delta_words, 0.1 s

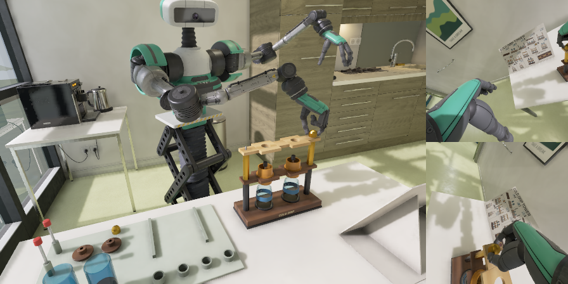R 324 291 755, -1 100 0, 93 1 -37, 10, tips 19 29 125, 17 64 125, 7 45 69, -10 41 62, -22 41 56. L 521 104 1096, 0 100 0, -61 -1 79, 96, tips 15 12 123, 21 -106 124, 4 -106 125, -13 -107 122, -28 -104 102. Base. Camera 1309, -2 38 92, 100 5 0

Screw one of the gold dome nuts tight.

R left 1 up 1 tipaway 0 open 1t498496500i498504500m500500499r500500500l501500499 L left 1 B500500500
